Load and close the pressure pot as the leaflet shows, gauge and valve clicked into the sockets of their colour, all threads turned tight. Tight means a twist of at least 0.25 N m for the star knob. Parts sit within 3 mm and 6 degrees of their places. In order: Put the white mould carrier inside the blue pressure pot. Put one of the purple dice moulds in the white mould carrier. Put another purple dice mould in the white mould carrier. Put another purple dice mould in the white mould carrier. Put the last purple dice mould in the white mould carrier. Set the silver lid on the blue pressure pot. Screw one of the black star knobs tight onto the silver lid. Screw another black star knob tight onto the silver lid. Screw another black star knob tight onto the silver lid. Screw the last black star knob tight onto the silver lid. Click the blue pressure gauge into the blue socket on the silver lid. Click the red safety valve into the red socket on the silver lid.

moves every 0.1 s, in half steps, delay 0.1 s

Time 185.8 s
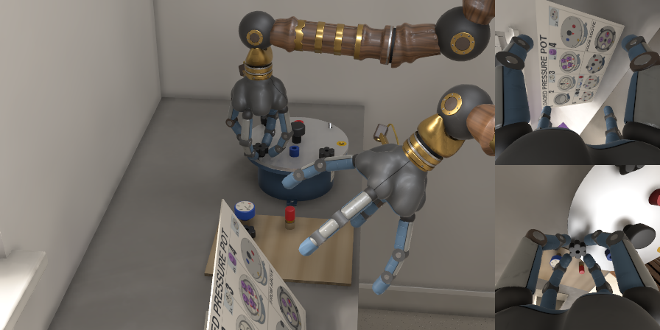C532 R504739652500600501590500455043t500469678i531500679m500531679r469500679e606664632 L533700515435576501544536582195t500610679i610500679m500390679r390500679e639638430

Rt500503500i497500500m500496500r503500500
R502500502500502500500t500504500i495500500m500495500r505500500
R502500502500506500500t500504500i495500500m500495500
R502498500500510500500t500504500i495500500m500494500r505500500
R502498500500522500500t500504501i499500500m500494500r500500499
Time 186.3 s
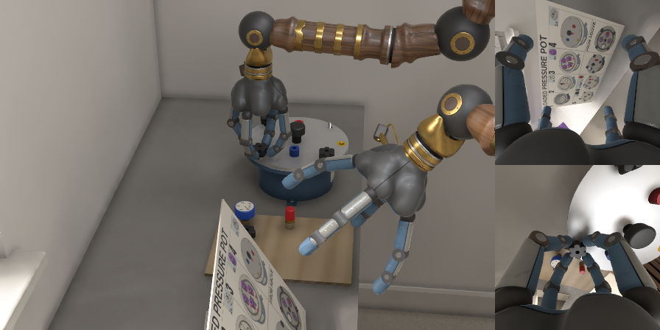C532 R504739652500600501588500452034t500473678i527500679m500527679r472500679e606664632 L533700515435576501544536582195t500610679i610500679m500390679r390500679e639638430

R502498502500540500500t500504500m500499499r500500499e493500491
R500500502500564500500t500502498i492501497m500494497r507499497
R500500500500586502500t500506495i485501493m500487493r516499493
R502498500500596502500t500511493i478501488m500480489r522499489
R502498502500598500500t500511494i477501488m499479489r522499489
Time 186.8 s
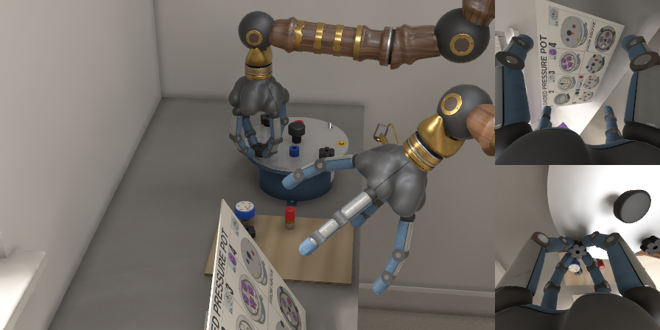C532 R504740652500600501548501412028t500476677i526499679m500524679r474500678e606665631 L533700515435576501544536582195t500610679i610500679m500390679r390500679e638638430

R500498502500598500500m499481489
R500496502500598500500m499481490
R500496502500598500500i478502489
R500496502500598500500
R502496502500598500500
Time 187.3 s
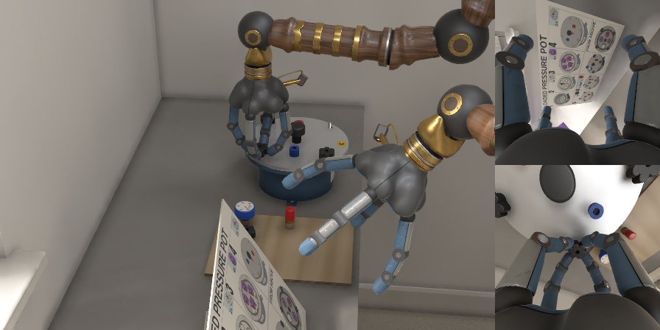C532 R504740652501600500458500409027t500477677i526499679m500523678r474500678e605664629 L533700515435576501544536582195t500610679i610500679m500390679r390500679e639638430

R502496502500598500500
R500498502500598500500
R500498502500598500500
R502496500500596500500
R502496502500596500500
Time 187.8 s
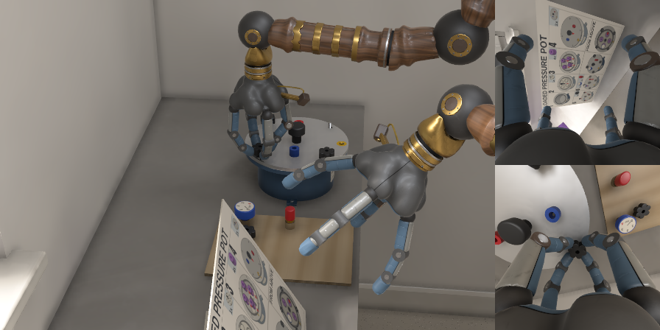C532 R504740652501600499402501480027t500477677i526499679m500523678r474500678e604664627 L533700515435576501544536582195t500610679i610500679m500390679r390500679e639638430

R502498502500598500500i477502488m498482490
R502498500500598500500
R502496500500598500500
R502498502500598500500
R502498502500598500500
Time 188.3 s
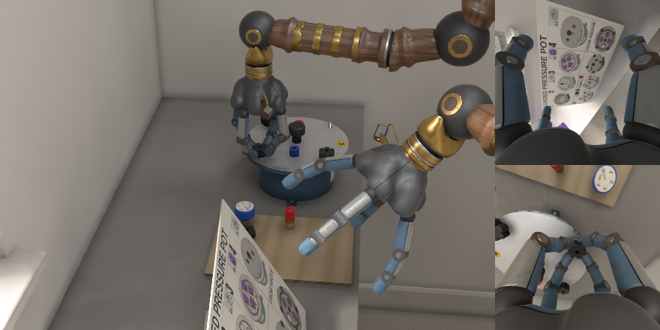C532 R504740652500600499432501573027t500476677i525499679m500523678r474500679e604664625 L533700515435576501544536582195t500610679i610500679m500390679r390500679e638638430

R502496500500598500500
R502498500500598500500e494496483
R502498500500598500500
R502496500500596500500
R502496500500596500500
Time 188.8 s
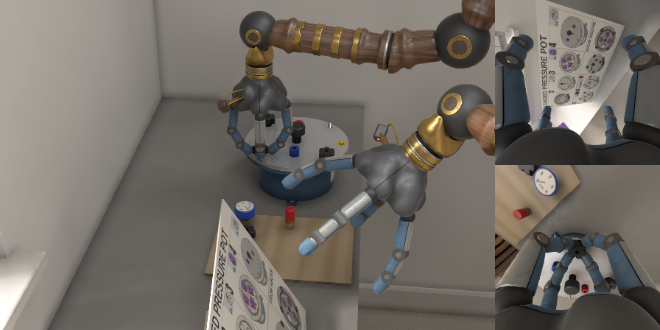C532 R504740652500600499519501598027t500477677i525499679m499523678r474500679e604664622 L533700515435576501544536582195t500610679i610500679m500390679r390500679e638638430

R502498500502598500500
R502498500502598500500
R502496500500598502500
R500498500500598502500
R500498500500598500500
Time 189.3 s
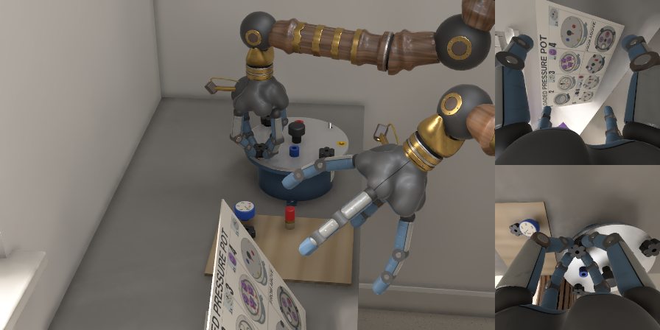C532 R504740652499600500586500551027t500477677i525499679m499523678r474500679e603664620 L533700515435576501544536582195t500610679i610500679m500390679r390500679e639638430

R500496500500590500500
R500496500500566500500
R500498500500538500500
R500498500500516500500
hold
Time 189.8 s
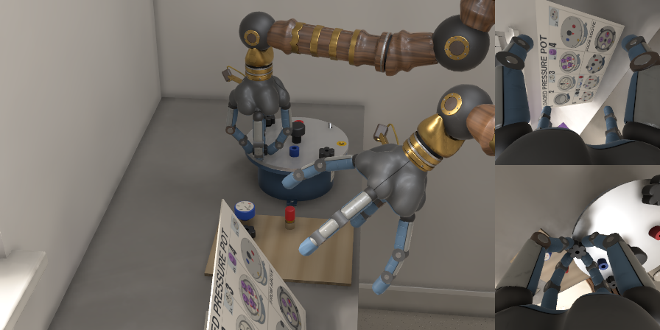C532 R504740652500600500600500491027t500477677i525500679m499523678r474500679e602663617 L533700515435576501544536582195t500610679i610500679m500390679r390500679e638638430

hold
Rt500507497i484501492m499487493r515500493
Rt500502499i495500498m500496498r505500498
R502496500500494502500t500499500i501500500m500501500r499500500
R502498500500490502500t500498500i501500500m500501500r499500500
R502498500500478500500t500498500i501500500m500501500r498500500
R502498502500458500500t500498499i502499499m500502499
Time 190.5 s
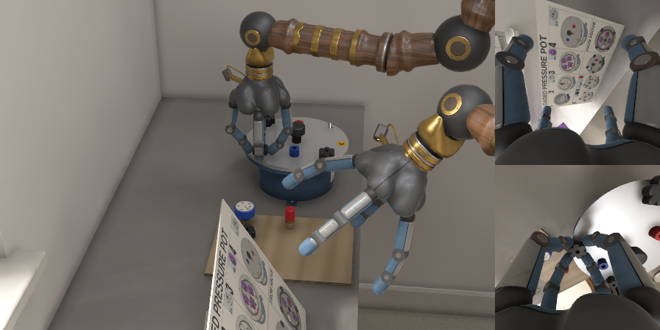C532 R504740652499600501600501495031t500475678i528500680m499525679r472500679e602663617 L533700515435576501544536582195t500610679i610500679m500390679r390500679e639638430

R502500502500434500500t500497500i502499499m500503499r497500500
R502500502500412500500
R502498502500404500500
R502498502500402500500t500501500m501500500
R502498502500402500500
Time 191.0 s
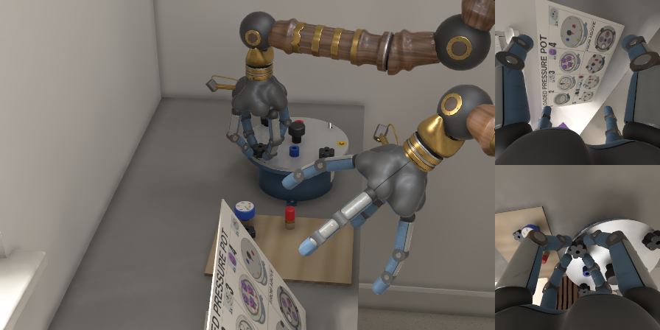C532 R504740652500600501582500557038t500472677i530499679m499529678r470500679e603664620 L533700515435576501544536582195t500610679i610500679m500390679r390500679e639638430

R502500502500404500500t500499500i501500500m501502500
R502500502498404500500t500498501
R502500502498402500500t500497501
R502498502500402500500t500498501m500501501
R502498500500402500500
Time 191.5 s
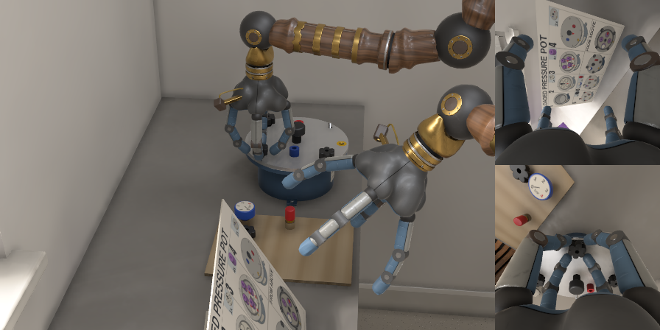C532 R504740652499600500502500600040t500471678i531499679m500530678r469500679e604664623 L533700515435576501544536582195t500610679i610500679m500390679r390500679e639638430

R500498500500402500500
R500498502500404500500
R502498500500404500500
R502498500500402500500
R502498502500402500500
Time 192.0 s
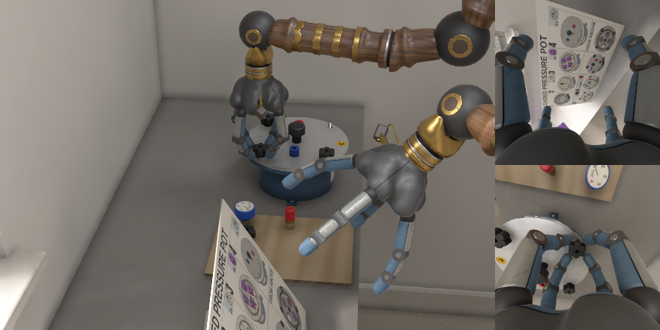C532 R503740652500600500416500554042t500470679i531499679m500531679r469500679e605664626 L533700515435576501544536582195t500610679i610500679m500390679r390500679e639638430

R502500502498404500500
R502500502500404500500
R502498500500402500500t500499500
R502498500500402500500
R502500502500402500500
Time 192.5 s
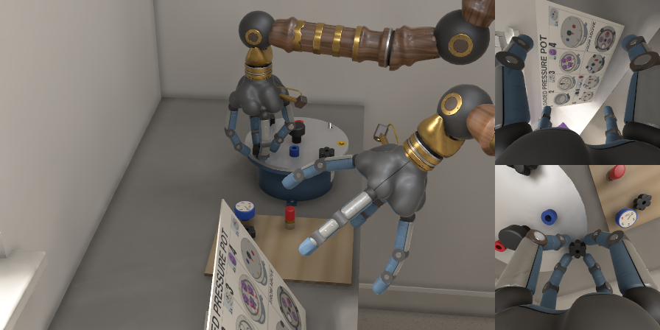C532 R504740652500600500404500473042t500469679i531499679m500531679r469500679e605664628 L533700515435576501544536582195t500610679i610500679m500390679r390500679e639638430

R502500500500402500500
R502498500500404500500
R502498502500404500500
R502498502500402500500
R502498500500402500500
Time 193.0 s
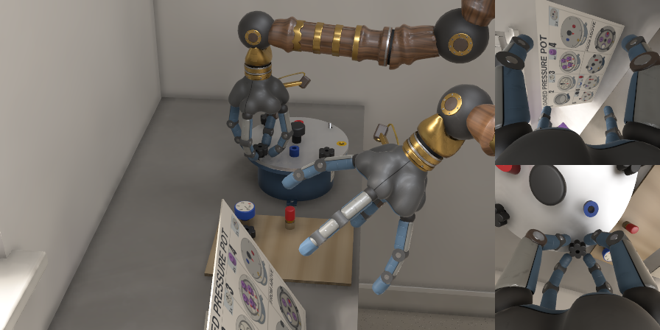C532 R504740652501600500464500407043t500469679i531499679m500531679r469500679e605664630 L533700515435576501544536582195t500610679i610500679m500390679r390500679e639638430

R502500500500402500500
R502500502500404500500
R502498500500404502500
R502498500500402502500
R502498502500408500500
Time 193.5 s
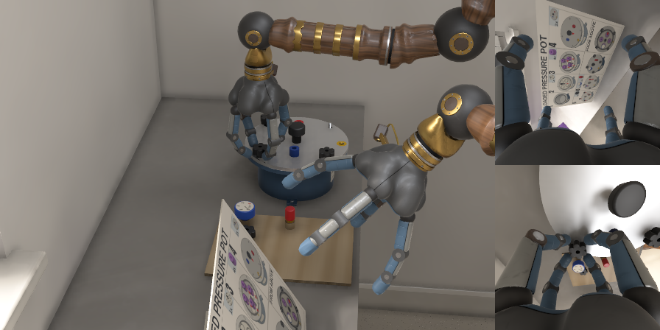C532 R503740652500600501554500416043t500469679i531499679m500531679r469500679e606665631 L533700515435576501544536582195t500610679i610500679m500390679r390500679e639638430

R502498502500432500500
R502498500500460500500
R502500500500482500500
hold
hold
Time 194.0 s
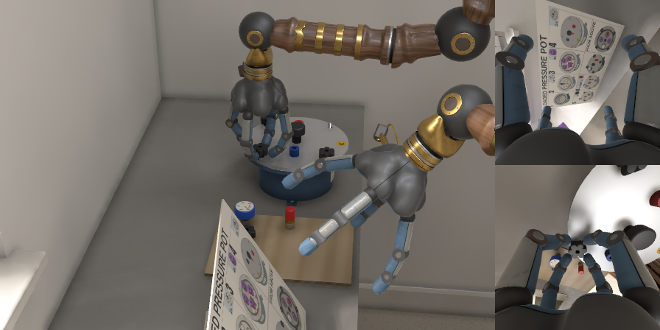C532 R504740652500600501590500456043t500469679i531499679m500531679r469500679e606665632 L533700515435576501544536582195t500610679i610500679m500390679r390500679e639638430

Ri499501500m500499500r501500500
Rt500504500i495501500m500494500r505500500
R502498500500502500500
R502498500500506500500t500504501i495500500m500494500r506500500
R500498502500510500500t500504500i495500500m500499499r506500500
R500498502500522500500t500500499i494500500r501500500e493498493
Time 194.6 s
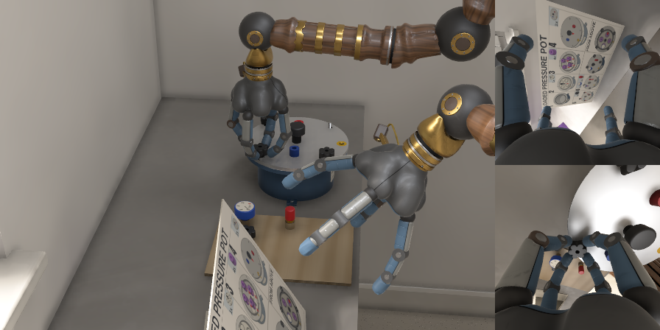C532 R504740652500600501589500455035t500472679i527500679m500527680r474500679e606665632 L533700515435576501544536582195t500610679i610500679m500390679r390500679e639638430

R502498502500538500500t500503498i495500498m499492497r505500497
R502500500500564500500t500508496i489500493m499483493r513500493
R500498500500588502500t500514494i483500489m499477489r520500489
R500498500500596502500t500514493i481501489m499476487r521500488
R500498502500598500500m498477488r520499489
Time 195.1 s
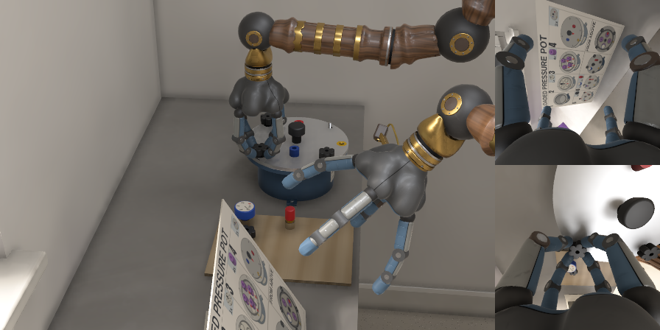C532 R504740652501600501557500418032t500474678i523500678m501526679r477500679e606665631 L533700515435576501544536582195t500610679i610500679m500390679r390500679e638638430

R500496502500598500500m497477488
R500496502500598500500
R500496502500598500500i482502490
R500496502500598500500
R500496502500598500500
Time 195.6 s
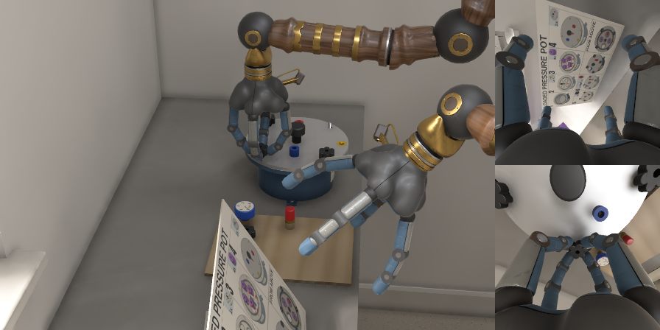C532 R504740652501600500459500409032t500474678i523500678m501526679r477500678e605664629 L533700515435576501544536582195t500610679i610500679m500390679r390500679e639638430

R500496502500598500500
R500496502500596500500
R500496500500596500500
R502496502500598500500
R502496502500598500500i482503490m496478488r519499490
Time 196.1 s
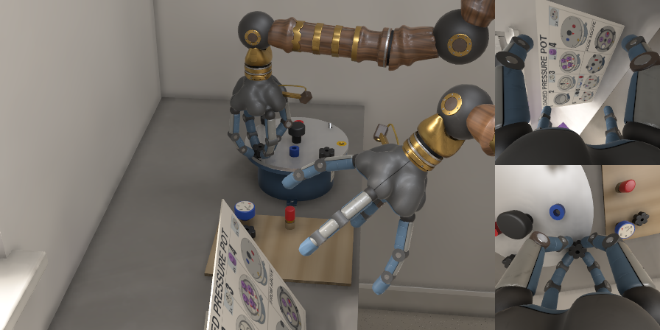C532 R504740652501600499402501478032t500474678i523500678m501526679r477500678e604664627 L533700515435576501544536582195t500610679i610500679m500390679r390500679e639638430

R502496502500598500500
R500496500502598500500
R500498502502598500500
R502496502500598502500
R502496502500598502500e494498485
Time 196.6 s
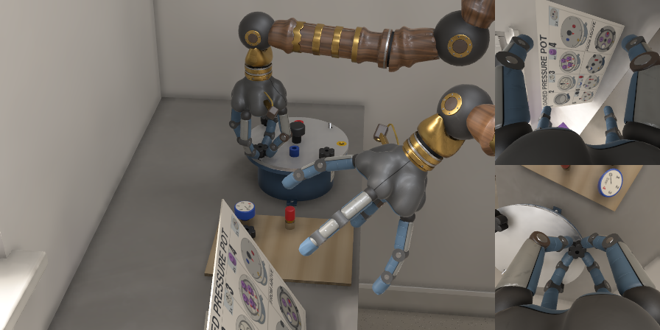C532 R504740652500600500419500558032t500474678i523500678m500525679r477499679e604664626 L533700515435576501544536582195t500610679i610500679m500390679r390500679e639638430

R502498502500598500500
R502496502500598500500
R502496502500598502500
R502496500500598502500
R502496500500596500500
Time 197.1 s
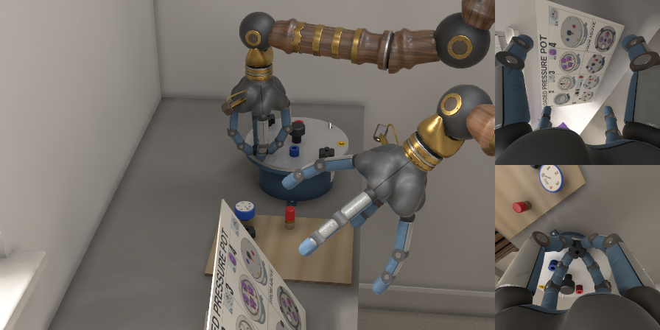C532 R504740652500600500499500600032t500474678i523500678m500525679r476499679e604664623 L533700515435576501544536582195t500610679i610500679m500390679r390500679e639638430

R502498502500596500500
R502496500500598502500r520501489
R502496500500598502500
R502498500500598500500
R502496500500598500500
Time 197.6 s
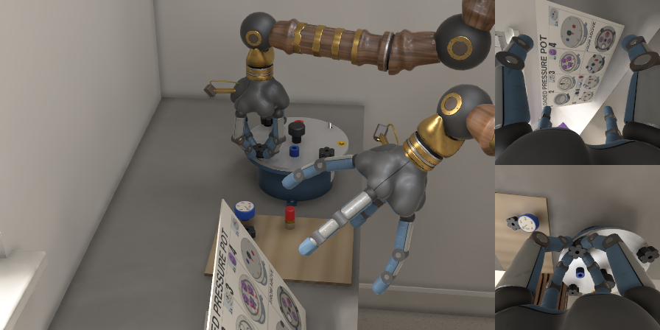C532 R504740652499600500585500553032t500474678i523500678m500526679r476500679e603664619 L533700515435576501544536582195t500610679i610500679m500390679r390500679e639638430

R502496500500592500500
R500496500500568500500
R500496500500540500500
R502496500502518500500
hold
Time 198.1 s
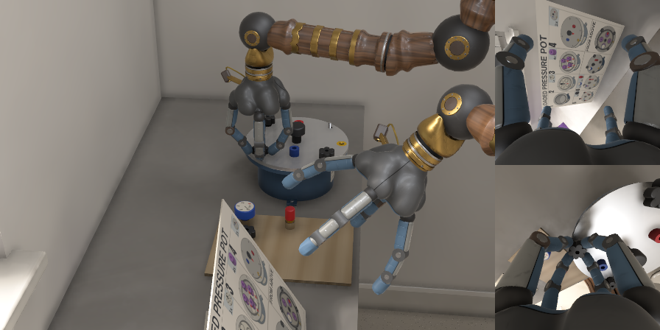C532 R504740652500600500600500494032t500474678i523500678m500526679r477500679e602663617 L533700515435576501544536582195t500610679i610500679m500390679r390500679e639638430

hold
Rt500509496i488501494m498484493r514500493
R502496500500496502500t500503499i496500498m499495498r504500498
Rt500499500i501500500m500501500r499500500
R502498500500492500500t500499500i501500500r499500500
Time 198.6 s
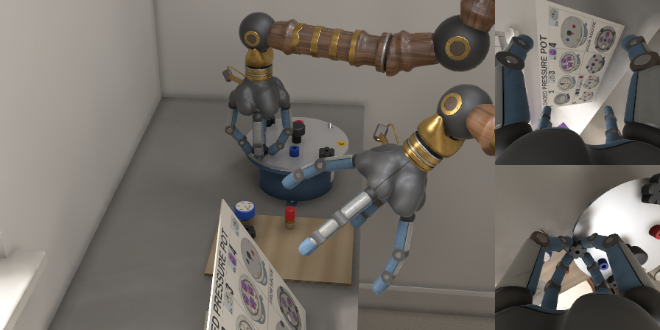C532 R504740652500600501600500493033t500474678i523500678m500526679r476500679e602663617 L533700515435576501544536582195t500610679i610500679m500390679r390500679e639638430

R502498500500478500500t500498499i502500499m500501499r499500499
R502498502500460500500t500498499i502500499m500502499r498500499
R502498502500434500500t500497500i503499500m500503500r496501500
R502500502500412500500t500499500i502499500m500503500r497501500
R502500502500404500500i502499500
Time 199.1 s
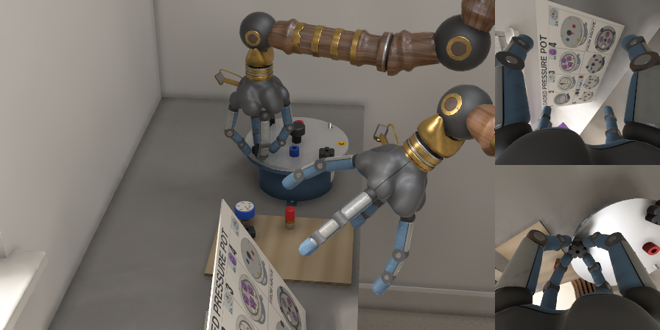C532 R504740652499600501594500533040t500470678i528501678m500530679r472500679e603664619 L533700515435576501544536582195t500610679i610500679m500390679r390500679e639638430

R502500502500402500500i500499500
R502498502500402500500i502500500r498500500
R502498500498404500500t500499501
R502498500498404500500i502500500
R502500502500402500500
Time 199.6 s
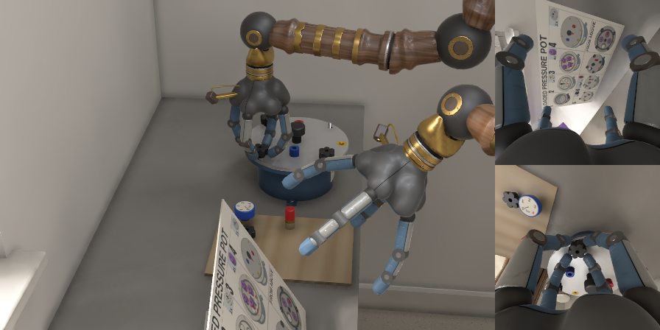C532 R504740652499600500530500595042t500470678i530500678m500531679r469500679e604664623 L533700515435576501544536582195t500610679i610500679m500390679r390500679e639638430

R502500502500402500500
R500498502500402500500
R500498502500402500500
R502498500500404500500
R502498500500404500500
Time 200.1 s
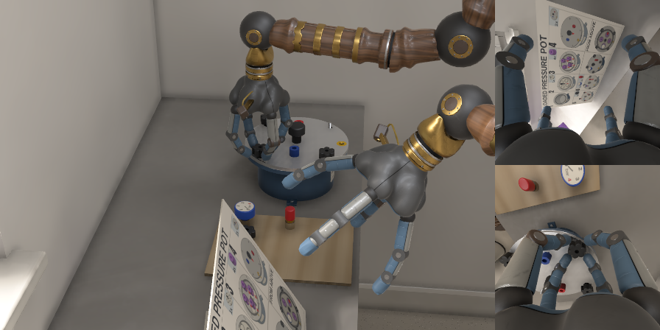C532 R503740652500600500441500581042t500469679i531500678m500531679r469500679e605664625 L533700515435576501544536582195t500610679i610500679m500390679r390500679e639638430

R502498500500402500500
R502500502500402500500
R502500502500402500500
R502498502500404500500
R502498500500404500500
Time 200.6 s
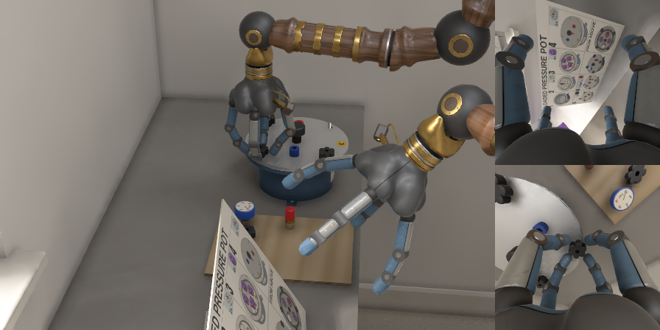C532 R503740652500600499400500509042t500469679i531500678m500531679r469500679e605664627 L533700515435576501544536582195t500610679i610500679m500390679r390500679e639638430

R502498500500402500500
R502500502500402500500
R502500502500402500500
R502498500500402500500
R502498500500404500500
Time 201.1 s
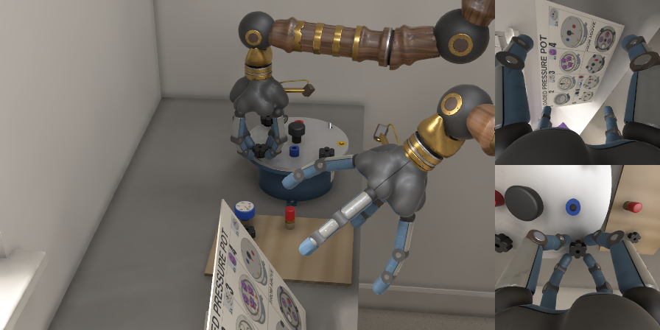C532 R503740652500600500433500425042t500469679i531500678m500531679r469500679e605664629 L533700515435576501544536582195t500610679i610500679m500390679r390500679e639638430

R502498500500404500500
R502500502500402500500
R502500500500402500500
R502498500500404500500
R502498502500404502500
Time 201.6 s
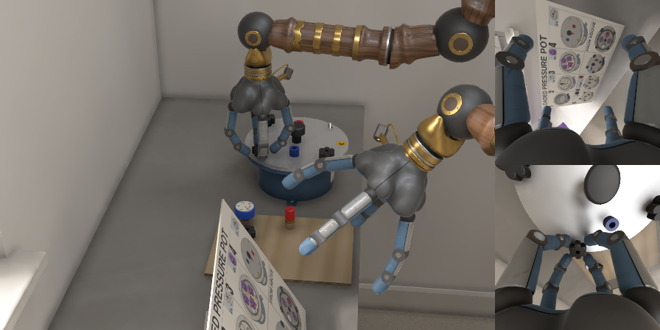C532 R504740652501600500520500402042t500469679i531500678m500531679r469500679e605664631 L533700515435576501544536582195t500610679i610500679m500390679r390500679e639638430

R502498502500402502500
R502498500500408500500
R502498500500432500500e494498497
R502498502500460500500
R502498500500482500500
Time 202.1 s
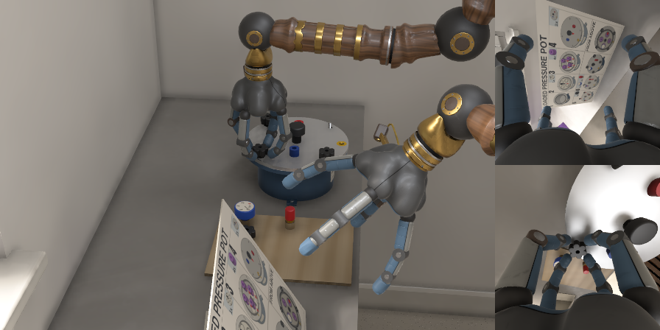C532 R504740652500600501588500453042t500469679i531500678m500531679r469500679e606664631 L533700515435576501544536582195t500610679i610500679m500390679r390500679e639638430

hold
hold
Rt500503500i498500501m500496500r503500500
R502500502500502500500t500505500i496500501m500495500r505500500
R502500500500506500500t500505500i496500500m500495500
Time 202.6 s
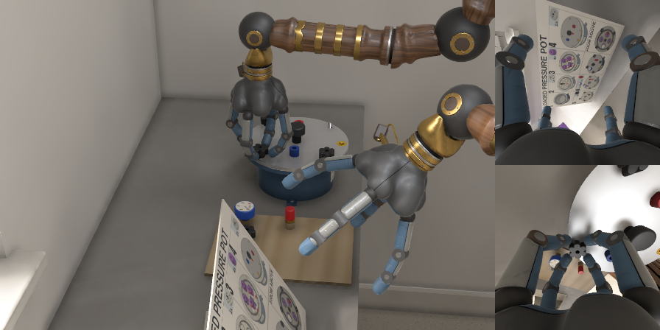C532 R504740652500600501590500456039t500471679i530500679m500530679r470500679e606664632 L533700515435576501544536582195t500610679i610500679m500390679r390500679e639638430

R502498500500510500500t500505500i494500500m500494500r505500500
R502498502500522500500t500505500i494500500m500494500r499500500
R502498502500538502500t500501499i498500499m500498499r502500499
R502500500500564502500t500510494i484501491m500484491r517499491
R500500500500588500500t500519488i471502481m499470481r532499481
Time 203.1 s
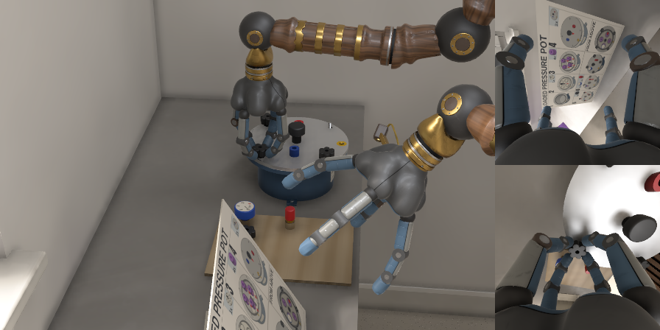C532 R504740652500600501577501436030t500476679i526499680m500525680r472501679e606665631 L533700515435576501544536582195t500610679i610500679m500390679r390500679e639638430

R500498500500596500500t500526483i462502473m499462473r540499473
R500496500500598500500t500525485i463502474m499463474r539498474
R500496500500598500500i463503475m499464475
R500496500500598500500t500523486r538497475
R500496500500598500500
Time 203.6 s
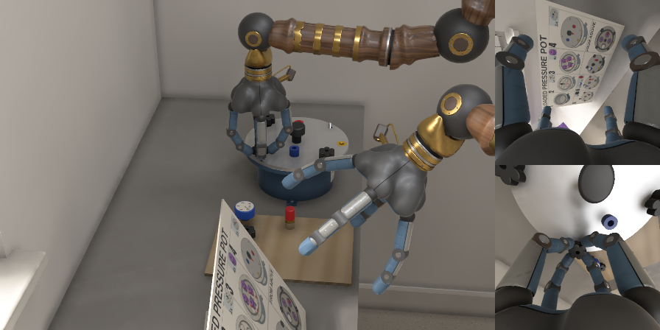C532 R504740652501600500496500400025t500478677i525498678m501523678r475502678e605664630 L533700515435576501544536582195t500610679i610500679m500390679r390500679e638638430

R500496502500598500500i463504474
R500496502500598500500
R500496502500598502500
R500496500500596502500i463505474m498464475r538496474
R500496502500596500500
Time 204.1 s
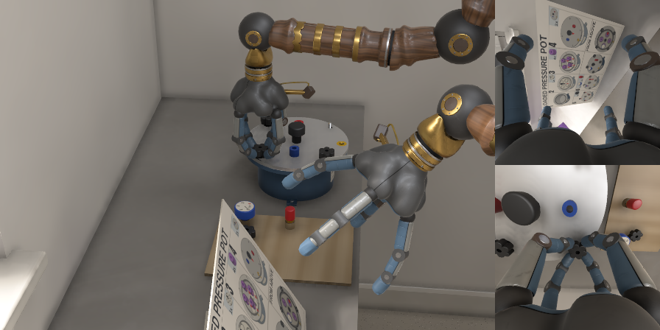C532 R504740652500600500417500444025t500478677i525498678m500523678r475502678e605664628 L533700515435576501544536582195t500610679i610500679m500390679r390500679e639638430

R500496502500598500500
R500496502500598500500
R500496502500598500500
R500496502500598500500i463505474r538495475
R500496502500598502500
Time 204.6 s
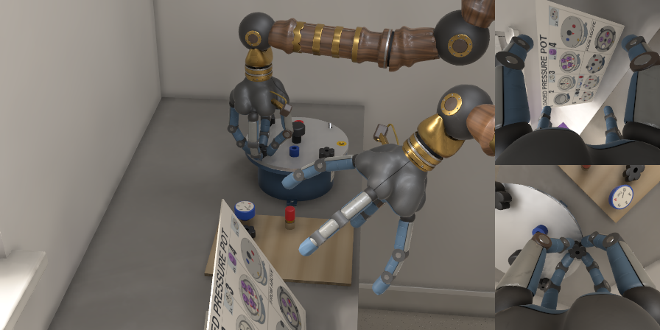C532 R504740652501600499406501533025t500478677i525499678m500523678r474501678e604664626 L533700515435576501544536582195t500610679i610500679m500390679r390500679e639638430

R500496502500598502500
R500496502500598500500
R500496502500598500500
R502496502500590502500
R502496502500572502500i463506475e494498487
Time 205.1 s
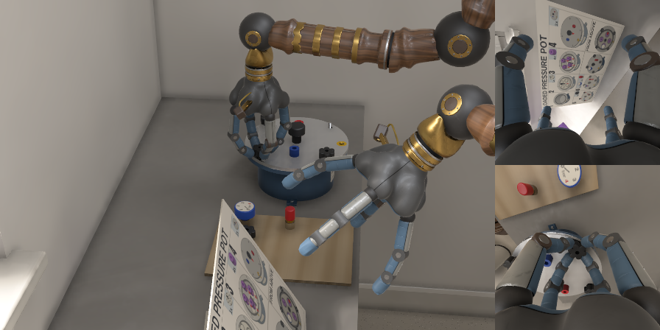C532 R504740652499600500478500597025t500478677i524499678m499523678r474501678e604664624 L533700515435576501544536582195t500610679i610500679m500390679r390500679e639638430

R502496502500556500500
R502496502500550500500
R502496502500548500500
R502496502500548502500
R502496502500550502500
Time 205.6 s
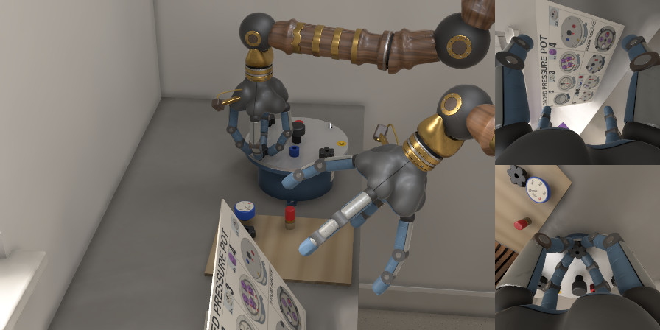C532 R504741652499600500527501596025t500478677i525499678m500523678r474501678e604664622 L533700515435576501544536582195t500610679i610500679m500390679r390500679e639638430

R502496502500550500500i463507474r539494474
R502496502500550500500
R500496502502552500500
R500496502502552500500i462509474m496464476r538493474
R500496502500552500500
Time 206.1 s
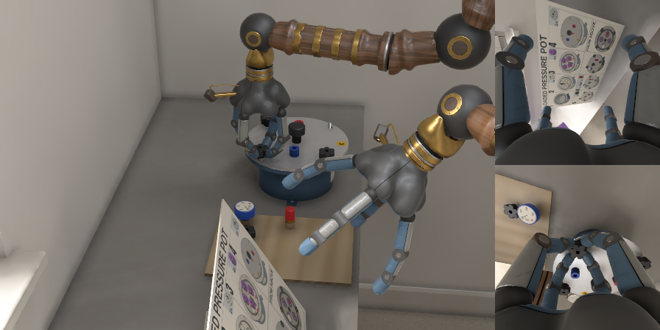C532 R504741652500600500564500577025t500478677i525497678m503523678r475503678e604664621 L533700515435576501544536582195t500610679i610500679m500390679r390500679e639638430

R501496504500548500500i462511473m493464475r537490474
R501496504500536500500
R501496504500524500500i461514473m490464475r537487474
R501496504500520500500
R502498502500498500500
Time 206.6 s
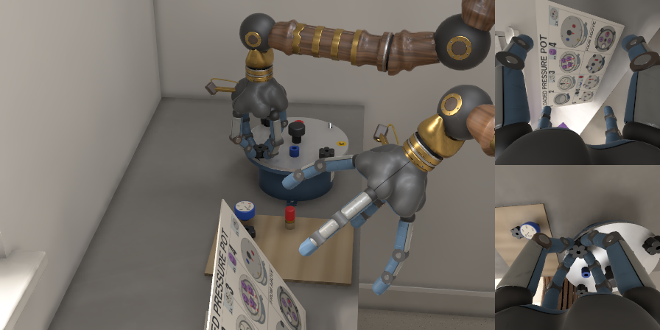C532 R504741652500600500585500553025t500478677i526496678m506523678r476505677e603663620 L533700515435576501544536582195t500610679i610500679m500390679r390500679e639638430

Ri461515473m488464475r537485474
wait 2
Ri461516472m488464474r537486473
Rt500519489i463509475m490468479r533487478
Rt500508496i484504493m496486493r515496493
Rt500499500i500500501m501500500r500501500
Ri501501500m500501500r499500500
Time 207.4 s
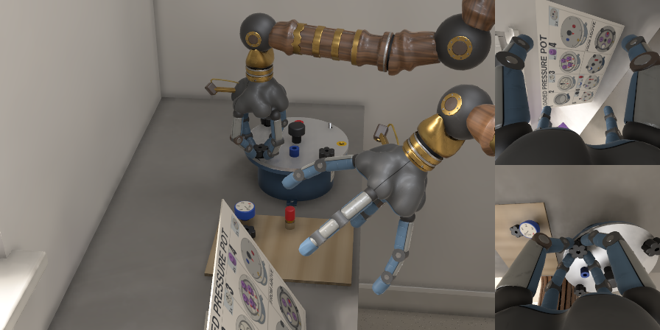C532 R504740652500600500582500557027t500477678i527496679m505524678r476503678e603664620 L533700515435576501544536582195t500610679i610500679m500390679r390500679e639638430

Rt500499499i501501499m499501499r499499499
Rt500499499i502501499m499501499r499499499
Rt500496500i504502500m499504500r496499500
Rt500494500i504503500m497506500r495497500
Rt500494501i502503500m496505501
